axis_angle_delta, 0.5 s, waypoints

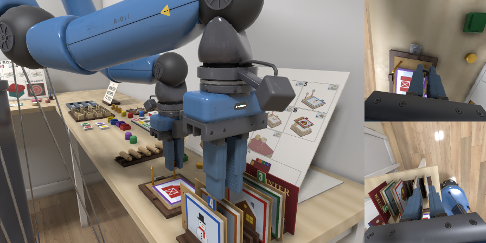R 627 -352 146, 0 0 -100, -75 -66 0, 19. L 502 -89 51, 0 0 -100, 75 66 0, 13. Base. Camera 632 -674 317, -18 95 -26, 98 18 -2

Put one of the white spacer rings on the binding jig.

right position: 0.0 0.0 0.0
left position: -0.1 0.0 -2.4; rotation: -0.59 -0.80 0.03 0.1; gripper: 1.2
base: 0.0 0.0 0.0
